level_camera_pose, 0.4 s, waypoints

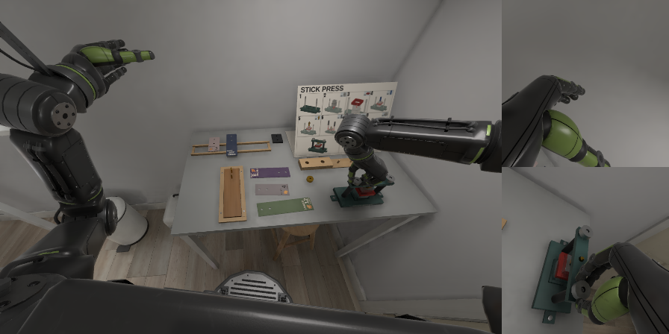R 353 456 316, 0 100 -1, 98 0 -20, 19, tips 9 28 124, 24 62 125, 6 63 125, -10 43 55, -22 42 51. L -252 120 420, 61 5 79, 79 -4 -61, 96, tips 15 12 123, 21 -106 124, 4 -106 125, -13 -107 122, -28 -104 102. Base. Camera 577, 0 77 63, 100 0 0
R588614329500600499598500480019t500500500i500500500m500500500r500500500l500500500 L437530355561505579579496439096t500500500i500500500m500500500r500500500l500500500 B500500500

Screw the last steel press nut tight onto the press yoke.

R588614329500600500599500510038t505491500i500510500m500509500r500498506l501498505
